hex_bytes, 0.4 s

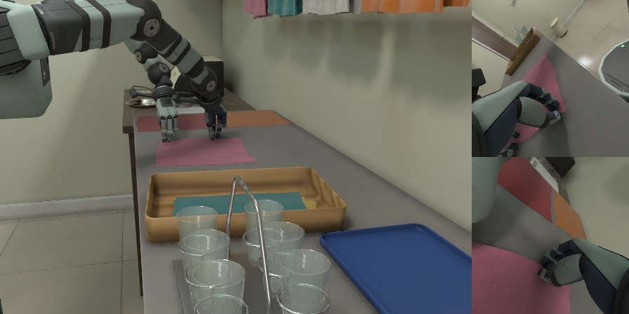R -66 330 1292, 1 100 0, 32 0 95, 9, tips 12 28 104, 20 50 105, 5 50 105, -8 34 55. L -206 330 1266, 1 100 -1, -36 1 93, 6, tips 13 -30 104, 19 -48 105, 5 -50 105, -9 -34 55. Base. Camera 342, 0 29 96, 100 0 0

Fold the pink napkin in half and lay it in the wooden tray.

85588F7FB800800800EA280480E8058008008008008008008008008007DE8A07FF800800800E5E80380D8098117E9808800800800800800800800800800
